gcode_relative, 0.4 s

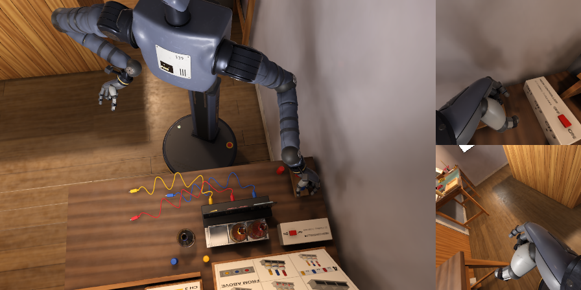R 219 -333 164, 82 3 -57, -20 -92 -35, 53, tips 15 0 124, 15 93 125, 6 43 74, -10 40 66, -22 39 59. L 277 622 137, 56 16 -81, 46 -87 15, 31, tips 15 -15 124, 15 -79 125, 6 -44 74, -10 -40 66, -21 -39 60. Base. Camera 639 341 1350, -33 -11 -94, -36 93 2

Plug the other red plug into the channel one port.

T1 G91 G1 X0.0 Y0.0 Z0.0 A0.0 B0.0 C0.0 S52.8
T2 G91 G1 X56.9 Y23.7 Z-33.2 A-1.6 B0.0 C-0.1 S33.2
